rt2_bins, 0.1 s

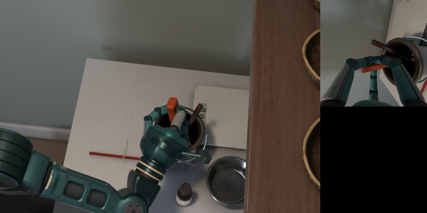R 268 -484 196, 91 -21 -36, -27 37 -89, 10, tips 0 -6 151, 6 3 149, -24 14 152. Camera -213 -483 1183, 44 4 -90, 12 -99 2

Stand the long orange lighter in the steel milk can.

0 127 128 128 129 129 128 230 128 128 128 128 128 128 128 128 128
